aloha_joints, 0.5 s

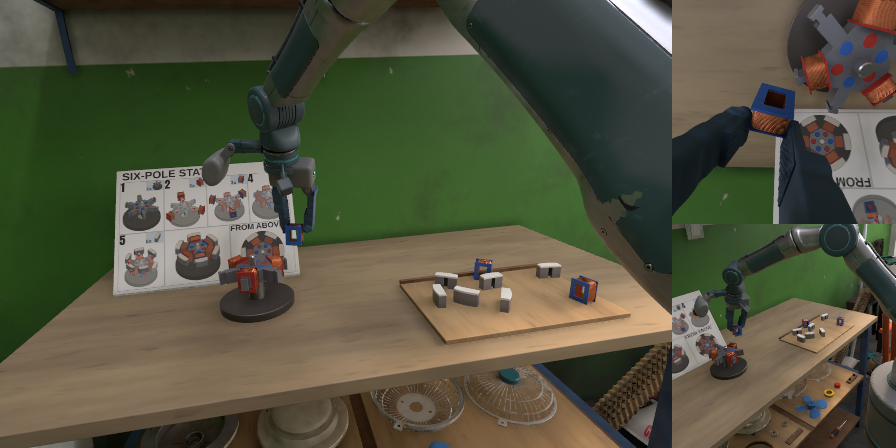R joints -24 35 79 -11 48 46, 689 253 149, 34 -1 -94, 26 96 8, 32. Torso joints 47. Base. Camera -37 245 344, 96 -12 -27, -14 -99 -5
[-0.418, 0.619, 1.370, -0.197, 0.845, 0.799, 0.36, 0.047, 0.000, 0.000, 0.000]

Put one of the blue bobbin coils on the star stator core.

[-0.494, 0.878, 0.963, -0.261, 1.013, 0.813, 0.00, 0.047, 0.000, 0.000, 0.000]
